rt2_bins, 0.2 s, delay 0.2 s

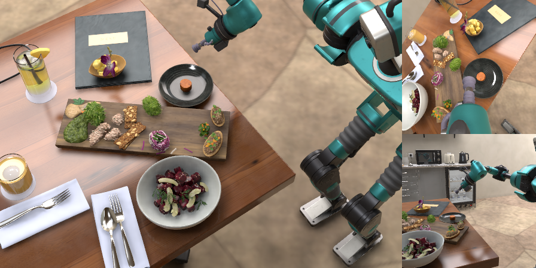R 411 -409 178, 62 -39 -68, -68 -70 -21, 40. Camera 1016 516 1397, -31 -46 -83, -83 56 0

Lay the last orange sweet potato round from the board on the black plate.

0 128 128 128 128 128 128 0
